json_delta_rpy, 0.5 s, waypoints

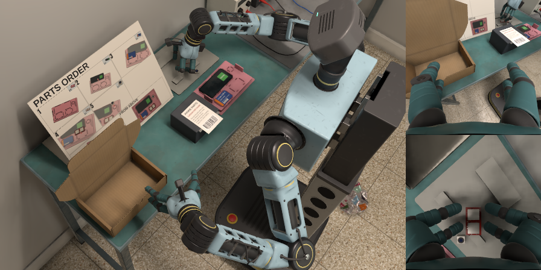R 547 -41 19, 21 23 -95, 72 -70 -1, 32, tips 19 -24 109, 19 24 109, -19 25 109, -19 -25 109. L 252 404 152, 68 -47 -56, -56 -83 2, 112, tips 19 66 131, 19 -66 131, -19 -66 131, -19 66 131. Base. Camera -27 799 1247, 24 -45 -86, -83 -56 6

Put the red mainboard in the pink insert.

{"right": {"position": {"x": -0.5, "y": -1.5, "z": -10.0}, "rotation": {"roll": -0.9, "pitch": 0.6, "yaw": -0.1}, "index": {"index_x": 0.0, "index_y": -0.1, "index_z": 0.0}, "middle": {"middle_x": 0.0, "middle_y": -0.2, "middle_z": 0.2}, "ring": {"ring_x": 0.0, "ring_y": 0.1, "ring_z": 0.2}}, "left": {"position": {"x": 0.0, "y": -0.3, "z": 0.1}}, "base": {"forward": 0.0, "left": -0.1, "turn_left": 0.0}}
